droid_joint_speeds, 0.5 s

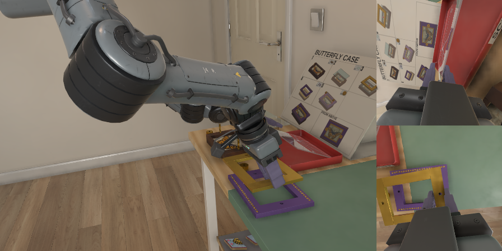R joints 10 50 -42 103 -41 -49 90, 424 -282 79, 36 1 -93, 3 -100 0, 27. L joints 16 -2 -53 56 37 -20 -64, 588 8 68, 88 -3 -47, -47 2 -88, 22. Torso joints 650. Base. Camera 90 -893 474, 21 91 -35, 96 -26 -9

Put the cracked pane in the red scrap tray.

[0.00, 0.00, 0.00, 0.00, 0.00, 0.00, 0.00, 1.00, 0.03, -0.01, 0.10, 0.03, -0.21, -0.30, -0.01, 0.77, 0.000, 0.000, 0.000, 0.000]
